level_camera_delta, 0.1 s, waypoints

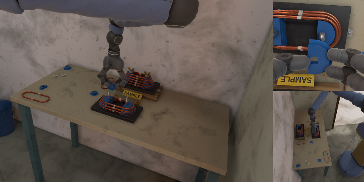R -77 583 1016, 0 100 1, -93 0 37, 26, tips 0 -26 158, 15 23 160, -15 22 160. Base. Camera 702, 4 51 86, 100 -9 0

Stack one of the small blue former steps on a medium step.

R487504487500498500486t500507497i500492497m500493497 B500500500
